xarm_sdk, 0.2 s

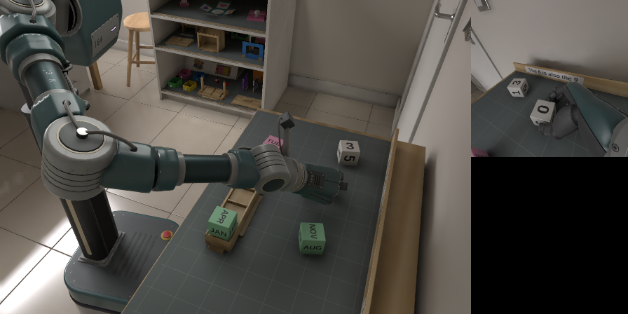R 654 -115 44, 1 66 -75, 100 -1 0, 42, tips 15 17 125, 24 74 126, 6 74 126, -10 41 66, -22 39 59. Base. Camera 606 -775 658, -17 74 -66, 97 23 1
arm.set_servo_cartesian([654.3, -115.5, 43.8, 179.8, -41.6, 89.5])
arm.set_gripper_position(369)
arm.move_thumb(14.9, 17.1, 125.0)
arm.move_index(23.7, 73.6, 125.8)
arm.move_middle(6.2, 73.8, 125.7)
arm.move_ring(-10.2, 40.6, 65.8)
arm.move_little(-21.7, 39.4, 59.3)
base.move(0.0, 0.0, 0.0)

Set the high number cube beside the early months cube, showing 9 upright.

arm.set_servo_cartesian([654.3, -115.4, 44.1, 179.7, -41.6, 89.5])
arm.set_gripper_position(213)
arm.move_thumb(16.9, 43.0, 117.9)
arm.move_index(22.7, 59.6, 121.8)
arm.move_middle(6.2, 59.8, 120.7)
arm.move_ring(-10.2, 40.6, 62.8)
arm.move_little(-20.7, 39.4, 56.3)
base.move(0.0, -0.1, 0.0)
